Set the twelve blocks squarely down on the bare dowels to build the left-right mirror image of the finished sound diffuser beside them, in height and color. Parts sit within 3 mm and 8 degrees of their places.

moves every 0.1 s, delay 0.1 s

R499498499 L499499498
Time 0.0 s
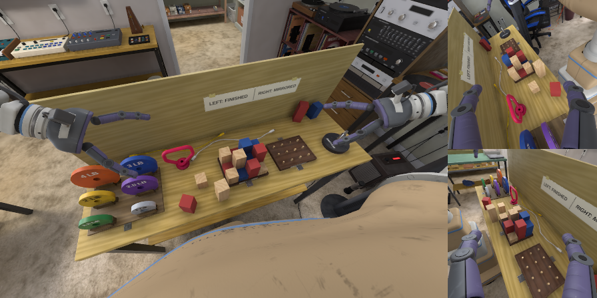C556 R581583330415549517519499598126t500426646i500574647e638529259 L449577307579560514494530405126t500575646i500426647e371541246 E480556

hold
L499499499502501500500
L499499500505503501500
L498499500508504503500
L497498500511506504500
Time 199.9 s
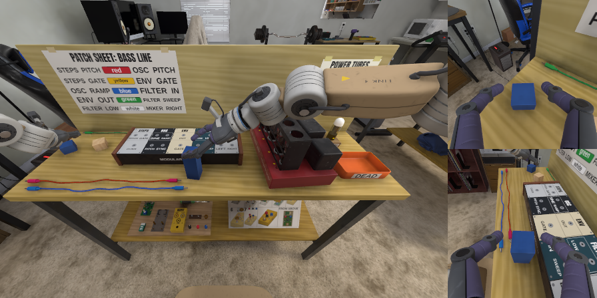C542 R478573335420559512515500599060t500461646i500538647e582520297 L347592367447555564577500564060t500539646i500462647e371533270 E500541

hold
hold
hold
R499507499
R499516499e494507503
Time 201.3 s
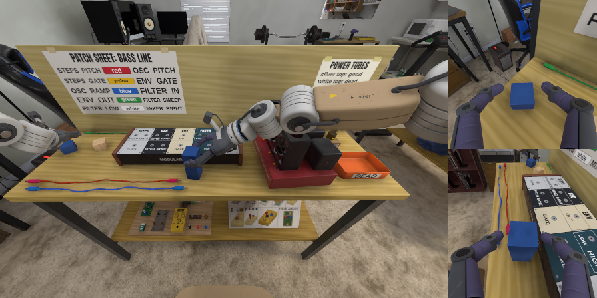C542 R477581336420558513516500599056t500463646i500536647e581522298 L348592367447555565577500564060t500539646i500462647e371533270 E500541

Rt500503499i500495499
Rt500505499i500491498
Rt500508498i500487496
hold
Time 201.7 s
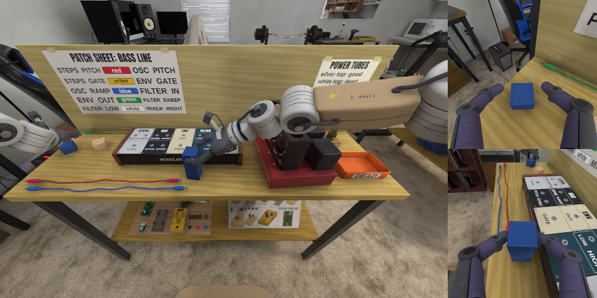C542 R477581336420558513516500599039t500472646i500527647e581522298 L348592367447555565577500564060t500539646i500462647e371533270 E500541

Rt500510497i500486496
hold
Ri500487497
Rt500509498
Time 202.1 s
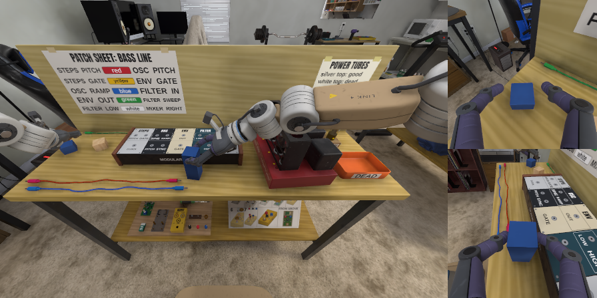C542 R477581336420558513516500599037t500473646i500527646e581522298 L348592367447555565577500564060t500539646i500462647e371533270 E500541

L501502499
L501511500500501501500
L501517500
L501517499
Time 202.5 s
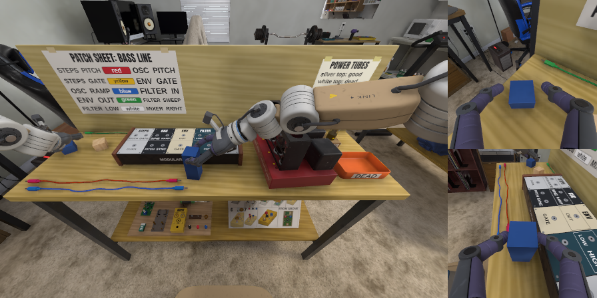C542 R477581336420558513516500599037t500473646i500527647e581522298 L347596367447554565577500563060t500539646i500462647e372534271 E500541

L501513498
hold
hold
hold
